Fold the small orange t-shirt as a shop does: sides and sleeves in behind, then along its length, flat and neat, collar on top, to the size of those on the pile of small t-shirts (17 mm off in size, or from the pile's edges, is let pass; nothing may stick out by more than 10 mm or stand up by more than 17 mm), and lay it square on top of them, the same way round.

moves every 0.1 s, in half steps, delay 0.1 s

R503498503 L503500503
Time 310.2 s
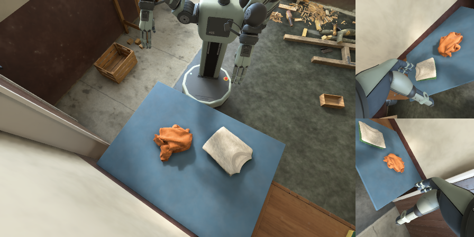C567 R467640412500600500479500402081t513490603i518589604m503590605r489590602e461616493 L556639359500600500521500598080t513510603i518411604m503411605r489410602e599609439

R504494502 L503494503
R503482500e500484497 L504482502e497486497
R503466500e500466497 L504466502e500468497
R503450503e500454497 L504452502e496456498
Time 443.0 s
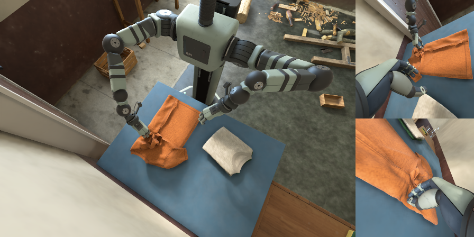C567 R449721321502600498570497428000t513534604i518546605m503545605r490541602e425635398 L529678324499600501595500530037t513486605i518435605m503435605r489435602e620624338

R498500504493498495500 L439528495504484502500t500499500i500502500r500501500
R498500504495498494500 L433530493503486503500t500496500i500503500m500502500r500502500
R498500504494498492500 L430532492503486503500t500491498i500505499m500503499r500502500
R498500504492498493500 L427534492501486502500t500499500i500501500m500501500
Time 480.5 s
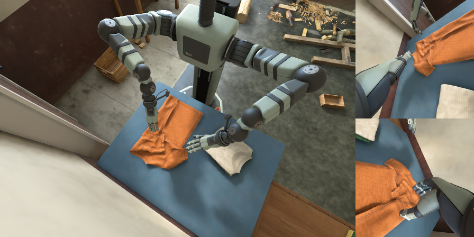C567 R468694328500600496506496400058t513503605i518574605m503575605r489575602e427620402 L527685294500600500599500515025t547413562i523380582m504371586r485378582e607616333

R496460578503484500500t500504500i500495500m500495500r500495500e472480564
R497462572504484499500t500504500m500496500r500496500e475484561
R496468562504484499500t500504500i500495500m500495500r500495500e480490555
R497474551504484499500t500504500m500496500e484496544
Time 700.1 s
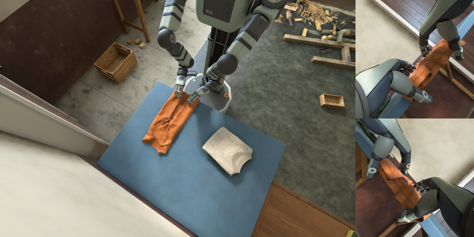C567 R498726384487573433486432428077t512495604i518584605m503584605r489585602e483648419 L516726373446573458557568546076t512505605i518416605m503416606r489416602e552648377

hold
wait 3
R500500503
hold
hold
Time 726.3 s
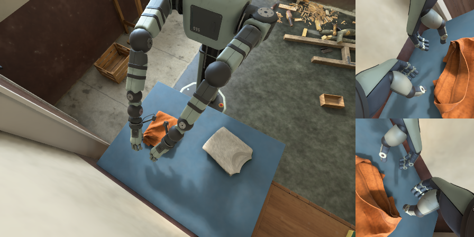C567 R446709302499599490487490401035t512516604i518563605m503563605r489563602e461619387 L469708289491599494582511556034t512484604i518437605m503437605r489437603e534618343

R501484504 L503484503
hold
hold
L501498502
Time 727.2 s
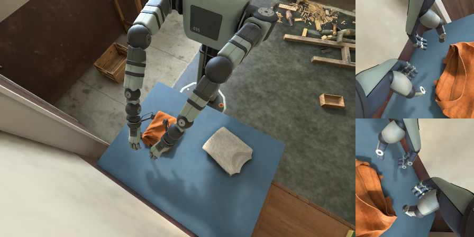C567 R445705303499600491488491401038t512514604i518565605m503565605r489565602e461615387 L470705291494600496582507556037t512486604i518435605m503436605r490435602e533613344

R487496526506498501500t500498500m500502500 L521496558508502488500
R489498527507498499500i500502500r500502500 L522496562508502488500t501502500i500499500r500498500
R487498526t501498500i500502500m500502500r500502500 L523498561508500488500i500498500m500499500
R488498523504498499500 L521498558507500489500m500499500
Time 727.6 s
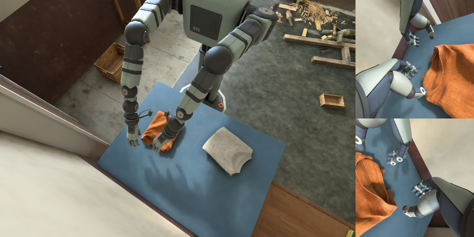C567 R443705308499600495489495401042t512512604i518567605m503567605r489567602e459612388 L474705303502600502583497556041t512487604i518434605m503434605r490433602e532604347

R492498519506498501500t500497500i500502500m500502500r500502500 L520498553507502489500t500502500m500498500r500499500
R495498517507498499500 L518498547507502489500t500501500e499486506
R497498513 L514504540507500489500e506494498
R498498510504500499500 L513510536507500492500
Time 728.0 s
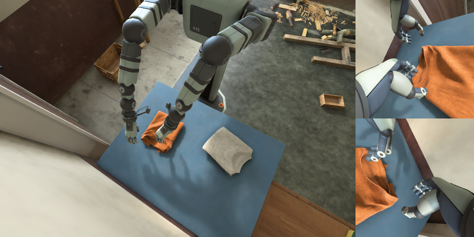C567 R441705312500600499491499400047t513510604i518569605m503569605r489569602e457611389 L478705314510599506583488555044t513489604i518433605m503432605r490432602e531598350

R499498508 L511518532505500493500
R499498508503500500500 L509524531503500495500
R499498508503500500500 L507524525503500495500
R501498507503500500500 L504522517502500496500e498526491
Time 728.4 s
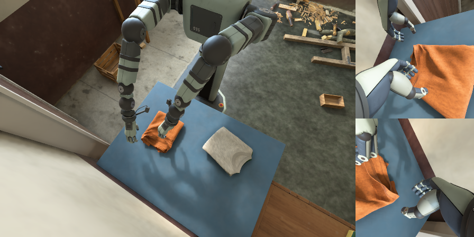C567 R440705314500600502491502400048t512509604i518569605m503569605r489570602e457610389 L480708320515598510582482555044t513489604i518433605m503432605r490432602e530599350

R503498503 L500518503e503530485
L497516493502500499500e504530486
L493512485e501528492
L491508482
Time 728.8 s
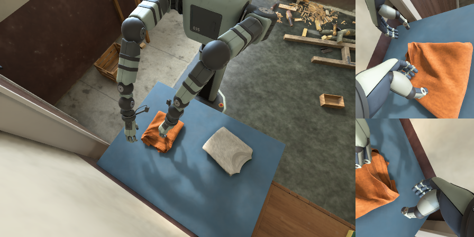C567 R440705314500600503491503400048t512509604i518569605m503569605r489570602e457610389 L480712321517598511581479554044t513489604i518433605m503432605r490432602e530603348

L488502479
L486500480
L487498477
L488498479
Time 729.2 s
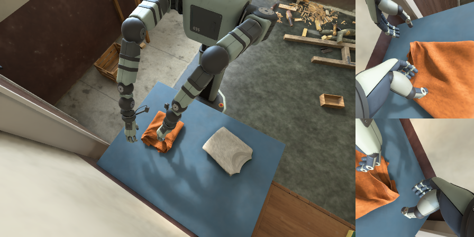C567 R440705314500600503491503400048t512509604i518569605m503569605r489570602e457610389 L477714317517598512581479554044t513489604i518433605m503432605r490432602e530607348

L487498477
L487498477
L487498477
L488500479
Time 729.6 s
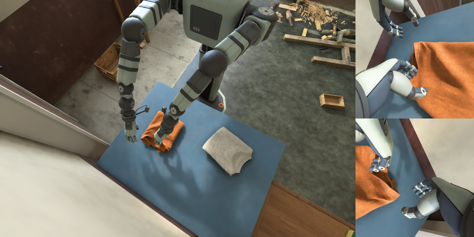C567 R440705314500600503491503400048t512509604i518569605m503569605r489570602e457610389 L474714312518598512581479554044t513489604i518433605m503432605r490432602e529611347

L488500479
L488500479
L489500480
L492500483498500501500t500501500i500499500r500499500
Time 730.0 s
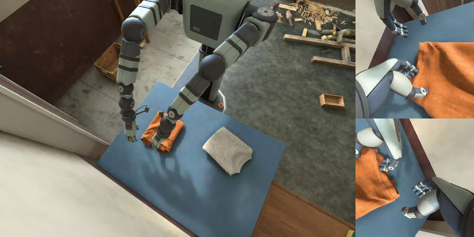C567 R440705314500600503491503400048t512509604i518569605m503569605r489570602e457610389 L471714307518598512581479554044t513489604i518433605m503432605r490432602e529616347

R504498502500502500500 L494494487498500504500
R504500502 L497488487495498507500
R507500499500502500500 L503480485493498508500
R509502498500502500500 L507476484493498508500t500501500i500499500m500499500r500499500
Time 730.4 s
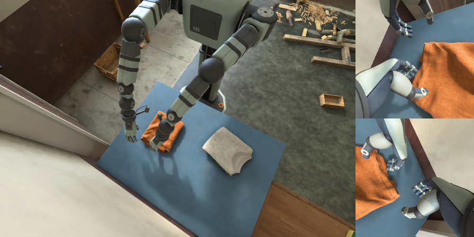C567 R440705314500600503490503401048t512509604i518569605m503569605r489570602e457610389 L469714303515598510582481555045t513490604i518432605m503432605r490431602e529619347

R509502498500502500500 L509472482495500509500
R509502498500502500500 L512472486495500509500
R507500499500502500500 L511476488493498508500
R507500499500502500500 L508480491495498507500
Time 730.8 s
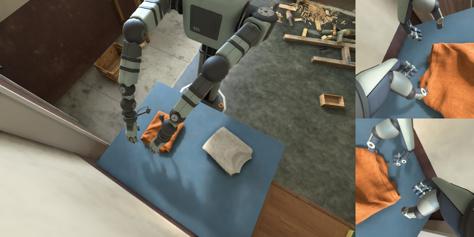C567 R441706313501600503489503401048t512509604i518569605m503569605r489570602e458611388 L470709299509599506582489556046t513490604i518431605m503431605r490430602e532614345

R504500502500502500500 L505488496497500505500
hold
hold
hold
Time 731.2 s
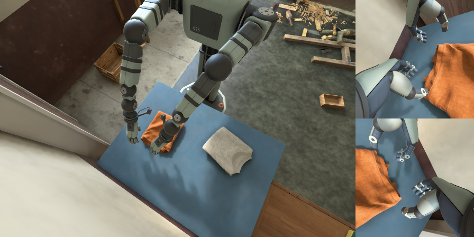C567 R442706313501600503487503401048t512509604i518569605m503569605r489570602e459611388 L471706298505600503582494557047t513490604i518431605m503431605r490430602e533611344

R507502499502502496500t500499500i500502500m500501500r500501500 L503502503504498499500t500502500i500498500m500498500r500498500
R512504496503504495500 L503506500508496501500r500499500
R517508492505504493500t500498500i500502500m500502500r500502500 L504508499508494501500t500502500i500498500m500498500r500498500
R520508489505504491500t500499500 L506508498507494502500
R521510488505504491500t500498500i500502500m501503500r500503500 L504510499507496502500t500502500i500498500m501498500r500498500
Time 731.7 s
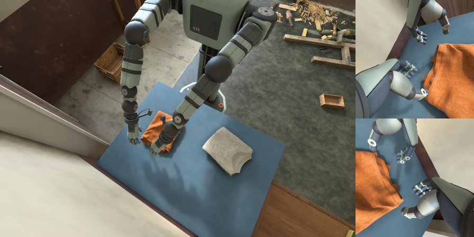C567 R444708312504600505486506401050t512508604i518571605m503570605r489571602e459613388 L471707297505600508581491558050t513492604i518429605m503429605r490429602e534613343

R520512489504506492500i500501500m501501500r500501500 L504512499510496502500t500501500m501499500
R521514491504506492500t500497500i500502500m500502500r500502500 L504514499510496502500t500503500i500497500m500498500r500498500
R519514492505504491500t500499500i500501500m500501500r500501500 L506514498508494501500t500501500i500499500m500499500
R515512493505504491500t500497500i500503500m500503500r500503500 L504514499507496502500t500503500i500498500m500497500r500497500
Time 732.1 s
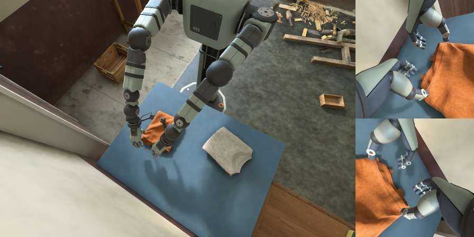C567 R448711309511599509482511402054t512506604i518572605m504572605r489573602e461620387 L472710297503599514579488560053t512494604i518427605m504428605r490427602e535618342

R509514498505504493500 L503514500507496502500
R507516502502502496500 L503516503
R504516505 L501516504
R502516506 L502518506500500500500
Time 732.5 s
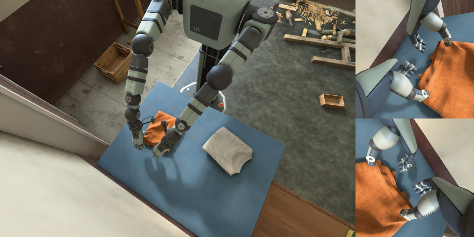C567 R450714307516598512481515403059t512504604i518575605m504575605r489576602e462627387 L472714296502598519577486562058t512496604i518425605m504425605r490424602e536623342

R502518506 L502518506
R503518507 L504516505
R503514507 L503514503
R502510506 L503512503
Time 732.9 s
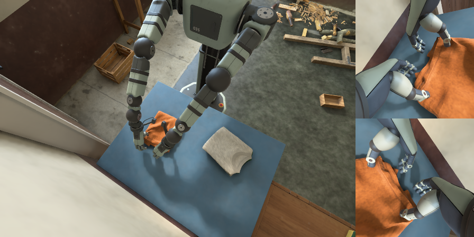C567 R450718308517598512481515403059t512504604i518575605m504575605r489576602e462632388 L472718297502598519577486562058t512496604i518425605m504425605r490424602e536627342

R504508505 L502508506
R502504506 L504504505
R502502506 L504504505
R501500504
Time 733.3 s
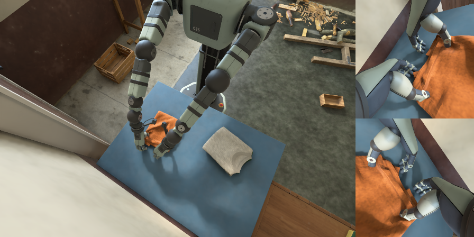C567 R450721308517598512481515403059t512503604i518575605m504575605r489576602e463635388 L472720297502598519577486562058t512496604i518425605m504425605r490424602e536630343

hold
Rt500500501
Rm500500501
hold
Lm500500501
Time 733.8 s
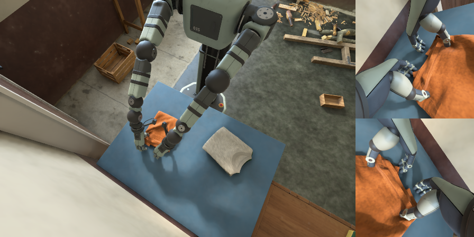C567 R450721307517598511480514403059t512503605i518575605m504575605r489576602e463636388 L472721297502598519577486562058t512496604i518425605m504425605r490424602e536630343

Rt500501500m500501501
hold
Lm499500500
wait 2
Rt500500499m499502500
R502500506503500500500 L503500503502500499500
R502502506504500499500 L501500502503500497500
R503502507507500499500t500503500i500497500m500498500r500497500 L503502503503500495500t500497500i499502500m500502500r500502500
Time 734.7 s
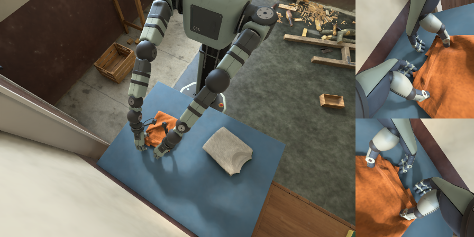C567 R450721307516598512480515403059t513504604i518575605m503575605r489576602e463637388 L472720297502598519577486562058t512497604i518425605m503425605r490424602e535630343

R505502509507498499500t500506500i500496500m500499500r500494500 L504502505503500495500t500494500i499504500r500505500
R506502513506496498500t501514500i500492500m500496500r500493500 L508502507503502495500t501485499i499509500m500504500r500507500
R507502515506494498500t502527496i500485499m500491499r500494500 L509502508505504496500t502472496i500516499m500509499r500507500
R507502518506494498500t502527495i499484498m500489499r500495500 L510502510505504496500t503461488i500524496m500515498r500506500
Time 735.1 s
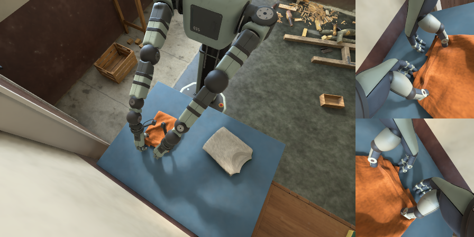C567 R450721307517597515482518403050t513509604i518571605m503574605r489570602e466643390 L472720297505598521577483561049t513490604i517430605m503426605r490429602e535632344

R508500517506494498500t499494501i500501501m500496501 L508502509505502496500t503468488i500521495m500515498r500507500
R508498517506496498500t498487502i500504501m500501501 L508500509503502495500t501485495i500513497m500512499r500509500
R507498512504498499500m500499501r500498500 L508500509503504495500t500500501i500506499r500511500
R506498511t500505499i500495499m500499500r500495500 L508500509503504495500t499503502i500504500m500503501r500506500
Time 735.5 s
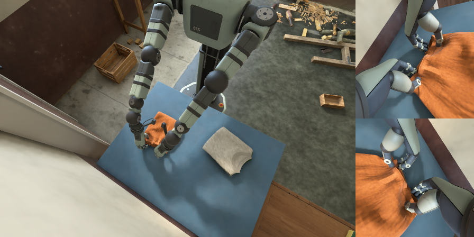C567 R451721309517597519485522403033t513519604i517563605m503566605r489566602e466645390 L473721298508597523578479559004t515461598i518447603m503442603r490437602e535633344

R504498512t501519497i500489499m500496500r500493500 L508498509505504493500t499508503i500501500m500500501
R504498512503498500500t503530491i500483496m500493499 L506498508505504493500t498513504i500497501m500499501r500499500
R504496512t504534483i499480493m500490497 L506498508505502493500t498515504i500494501m500498501r500497500
R504496512t504526485i499484493m500490497r500496500 L508498509505502493500t499509503i500497501m500501501r500501500
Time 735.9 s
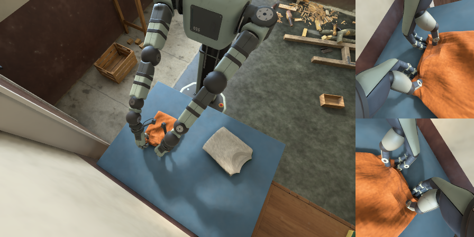C567 R451721310517596521486523404013t514532601i517553604m503562604r489559602e466645390 L474721298513596526579474556011t514469602i518447604m503443604r490443602e534637346

R503494510502500499500t502519490i500485494m500493498r500496500 Lr500501500e501534514
R503494510t501510496i501488496m500497500r500496500 L509498511503502497500t500498501r500503500
R504494512503498500500t500504500i500491498m500499501r500497500 L510498510502502496500t500498500r500504500
R504494512503496500500t500502500i499491498r500497500 L510496510t502482495i500509498m501504499r500505500
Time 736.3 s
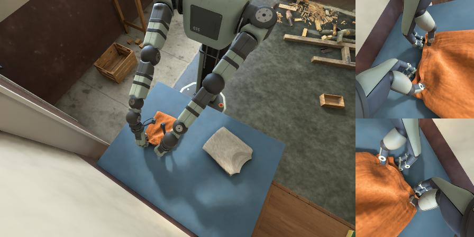C567 R451721310517596522487524404001t515541598i518553604m503555603r489555602e466644390 L474721299517594528579470554020t513477605i518444605m503445605r490444602e534642348

R504494512503496500500r500497500 L510496510502502499500t503469486i499517494m501509497r500504500
R504496512500496500500t500504499i500490498m500497500e495486497 L510494510t505465480i499521491m501511495r500503500
Rr500498500e493482495 Lt504473484i499517493m500510496r500503500
R503494510i500490497 Lt503480490i500513496m500507498
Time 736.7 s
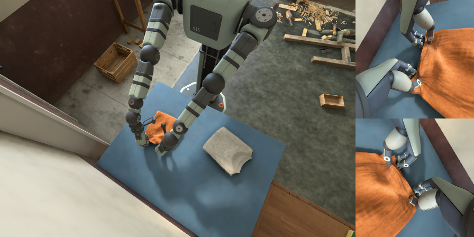C567 R451721311517596524490526404002t514539600i518553605m503555604r489552602e465642389 L476721300519594529579468552002t513465602i517450603m504449604r490449602e534640347

Rt500506498m501497499r500498500 Lt502487494i502509497m500505499r500502500
Rt500507498 Lt502490496i502508498m500504499r500502500
Ri499490497 Lt501489496m500505499r500503500
Rm500497499r501498500
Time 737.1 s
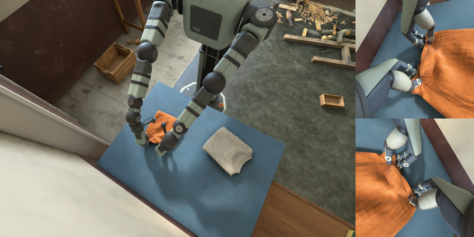C567 R452720311516596524490526404001t515539601i518552605m504554604r489550602e464638389 L476721300518594529579468552003t514465602i517450604m503449605r490452602e534638346

Rt500507497i499489496m500496499 Lt501488495i500509497
Rt500508497 Lt501487495m500505498
hold
hold
Rr500499500
Ri499488496 Lr500502500
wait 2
Rr500499499 Lr500501499
hold
R502494506m500496498 L505496506498500501500
R502490509497500500500r500499500 L506492508495500504500
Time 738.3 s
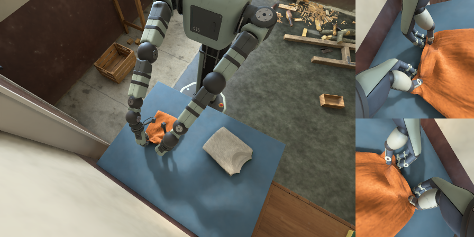C567 R452720311516596524490526404001t514539601i517552606m504554605r490549602e464639389 L476721300518594529579468552002t514465603i518450605m503450605r490454602e534638346

R504488512496500501500 L508486507495500507500
R503482513496500501500 L509482508495500507500
R504482512496498501500 L508482509495500507500
R503480510494498499500 L508480509495500507500m501505498
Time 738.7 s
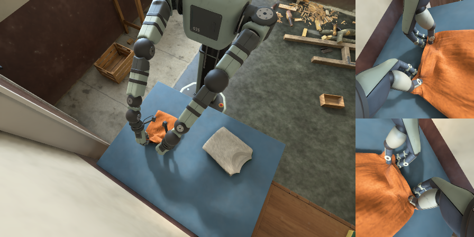C567 R452719312516596522490524403001t514539601i517552606m503554605r490548602e462631388 L476719300515595526580473553002t514465603i518450605m503450605r489454602e535629343

R504482512494500499500 L506480508497500505500
R503482513494500499500 L506478508497500505500
R504478512494500502500 L508478509495500507500
R504476512494498502500 L509476511493500508500
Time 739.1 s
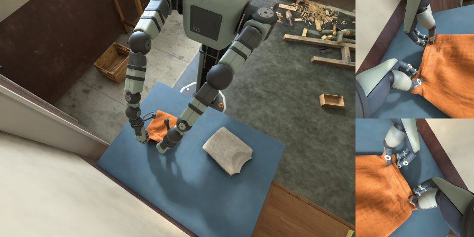C567 R453715314516597518491520402001t514539601i517552606m503554605r490548602e459623388 L477715301511597524581477554002t514465603i518450605m503450605r490454602e536620341

R506474513491498502500 L509474511493500508500
R507472515491498502500 L508472514493500508500
R506472513491498502500 L507474512493500508500
R504478512493498503500 L507478512492500506500
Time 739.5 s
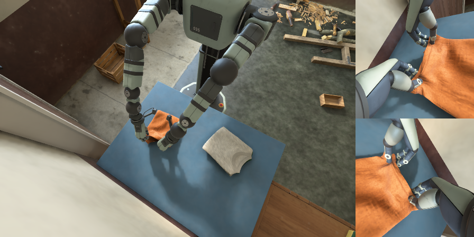C567 R454710316514598513492514401001t514539601i517552606m503554605r490548602e458614388 L478711303506598519582485555002t514465603i518450605m504450605r490454602e538611340

R502486509 L506484508495500504500
hold
R501498502499500498500
Li499510497
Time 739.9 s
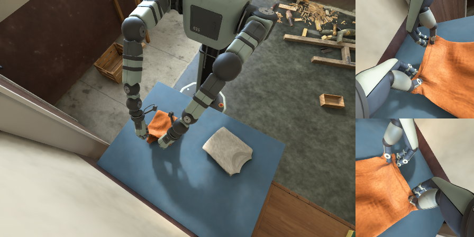C567 R454707317512599510493511401001t514539601i517552606m503554605r490548602e457609389 L479707304502599516583489555002t514465603i518450605m504450605r490454602e539606340

R503498503
Lm500506498
Lt501487494r500501500
R501502504494502502500 L503500503497500505500
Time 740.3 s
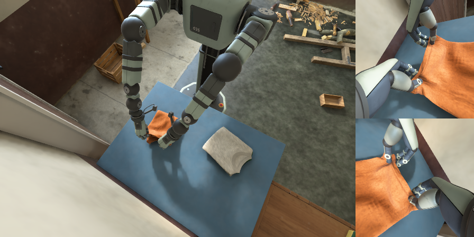C567 R454707317513599510493511401001t514539601i517552606m503554605r490548602e457609389 L479708304503599516582489555002t514465603i518450605m503450605r490454602e539607340

R501506507487504503500 L503506503492498512500t501486494r500501500
R500510510483506504500 L505510503488496514500
R500512510481506502500 L505512503487496516500
R500514510480506504500 L505514503487496516500
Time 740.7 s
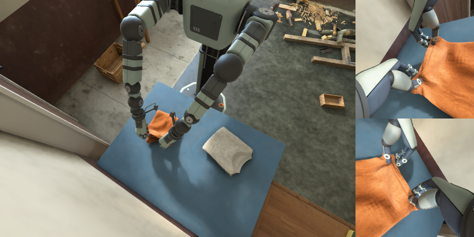C567 R454709318512599502490503401001t514539601i517552606m503554605r490548602e456608390 L479709304496599511582497557002t514465603i518450605m503450605r489455602e540607340

R500516510480506504500 L505516503488496514500i499511496r500501500
R500518510480506504500 L504516502488496514500
R500516510483506504500 L504516502487498516500
R501516507483506504500 L505516503488498514500
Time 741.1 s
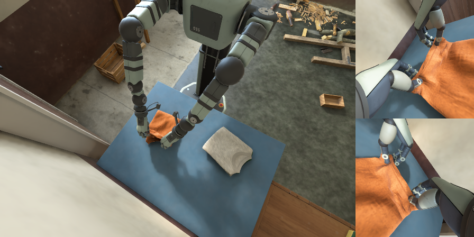C567 R454712319509599487486489402001t514539601i517552606m503554605r490548602e454611391 L479712304485599502580511559002t514465603i517450605m503450605r489455603e542609338

R502514506484502503500 L504514505490498513500
R503514507486500501500 L504514505492500512500
R503514507486500501500 L504514505492500512500
R502516506484500503500 L504514505492500512500
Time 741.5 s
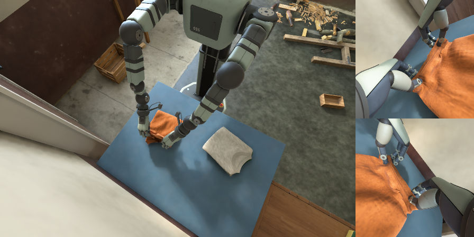C567 R454715319507597476485477404001t514539601i517552606m503554605r490548602e453615391 L479715304476597495578523558002t514465603i517450605m503451605r489455603e543614337

R502514506485500504500 L504512505490500513500
R502512506487500503500 L505510506490500513500
R502510506486500501500 L505508506492500512500i500511496
R501504502488500502500t500505498i500490497m500496499 L501504504493500508500t500490496i500509497m500505498r500499500
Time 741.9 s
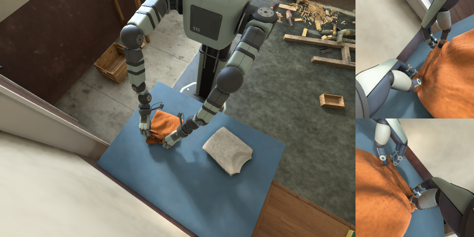C567 R454719320505594467485468407001t514540601i517552606m503554605r490548602e452620391 L480718305468594488575533557002t514464603i517449605m503450605r489455603e544619336

R500498497t499496501i500495498m500498500r500503500 L497500500t499499499i500504498m500501499r500495500
R499494493t499488503i500500499m500499500r500505500 L496498498t499508502i500499500m500497500r500492500
R498494491i500499500m500498500r500503500 L496496498t499506502i500501500m501500500r500496500
R499494493t499487502i500504500m500501500r500504500 L496496498t499509502i500498500m501497500r500495500
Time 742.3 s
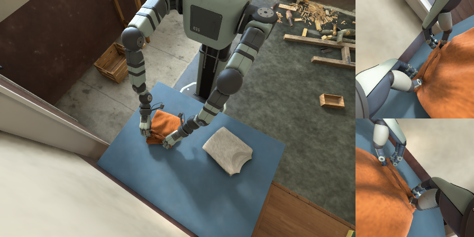C567 R454719319504592462485463408004t514535602i517551605m503553605r490551602e452622391 L479719305464592486574537556005t514467603i517449605m503449605r489451603e544621336

R501496492i500501500m500500501r500501500 L496496498t499506501i501500500m500501500r500500499
R501496492t499488501i500504500m500504500r500504500 L496496498t499509500i500497500m500497500r500497500
R499496493t499492501i500501500m500501500r500501500 L496496498t499505500i500499500m500500499r500499500
R501494494t499491500i500504500m500504500r500504500 L496496498t499507500i500497500m500497500r500497500
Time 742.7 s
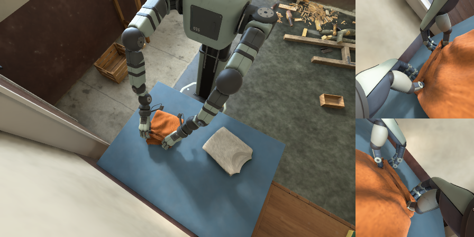C567 R454718317504592462485463408018t513523604i517554605m503554605r490554602e452622391 L478718304464592486574537556014t513475605i518448606m503448605r489448602e543621336

R501496494t499494500i500501500m500501500r500502500 L496496498t500504500i500499500m500499500r500499500
R501496494t499492500i500505500m500504500r500505500 L496496498t500506500i500496500m500496501r500496500
R500496497t499495500i500502500m500502500r500502500 L496496498t500503500i500499500m500498500r500498500
R499496496500500500500t500493500i500505500m500505500r500505500 L496496498502500499500t500505500i500496500m500496500r500496500
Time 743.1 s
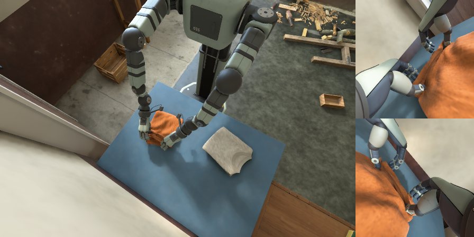C567 R454718315504592462485463408028t512516604i517557605m503557605r490558602e453622391 L477718303464592486574537556022t512480605i518445606m503445605r489445602e543621337

R499498496504500499500t500496500i500502500m500503500r500502500 L496496498503500497500t500503500i500499500m500498500r500499500
R499498496507500499500t500494500i500505500m500505500r500505500 L495496497503500495500t500505499i500496500m500496500r500496500
R499498496507500499500t500497500i500503500m500502500r500502500 L495496497505500493500t500502500i500499500m500498500r500498500
R499498493507500499500t500494499i500505500m500505500r500505500 L495496497505500493500t500505500i500496500m500496500r500495500
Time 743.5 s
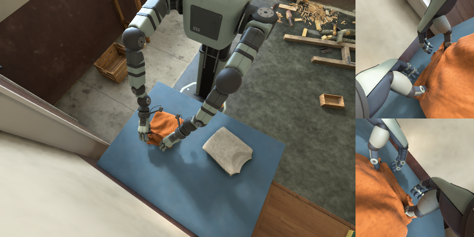C567 R453717314505593465485466407037t512512604i517561605m503562605r490562602e453621391 L476717302466593488575535556030t512484604i518442606m503442605r489442602e543621337

R499498493509500498500t500497500i500502500m500502500r500502500 L495498497505500493500t501499500i500498500m500498500r500498500
R499498493509500498500t500494500i500505500m500505500r500505500 L495498497505500493500t501501500i500495500m500495500r500495500
R501498494507500499500t500496500i500503500m500503500r500503500 L493498498505500493500t500498500i500498500m500498500r500499500
R501498494507500499500t500494500i500506500m500506500r500506500 L493498498504500492500t500502500i500496500m500496500r500496500
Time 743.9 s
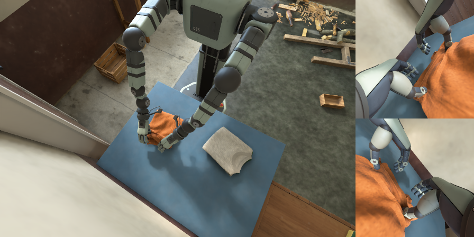C567 R453717312506595470485471405046t513507604i518566605m503566605r490566602e454621390 L475717301471595491577529558035t513486604i518438606m503438605r489437602e542620337

R501498494509500498500t500497500i500502500m500502500r500503500 L493498498505500493500t500499500i500499500m500499500r500499500
R499498493509500498500t500495500i500505500m500505500r500505500 L496498498505500493500t500503500i500496500m500496500r500496500
R501500494507500499500t500493499i500507500m500507500r500507500 L496500498505500493500t500506500i500494500m500494500r500494500
R501500494507500499500t500491499i500508500m500508500r500508500 L496500498505500493500t500509500i500491500m500491500r500491500
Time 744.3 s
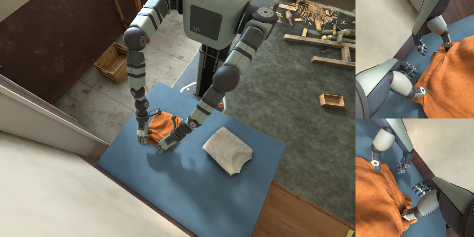C567 R453717311507597476484477404056t513503604i518571605m503571605r490571602e455621390 L474717300476597495578523558039t512487604i518435606m503434606r489434602e541620338

R500500497509500498500 L497500500505500493500t500511500i500489500m500490500r500489500
L500500500503500495500m500492500
R501500502503500500500t500499500
Lt500503500
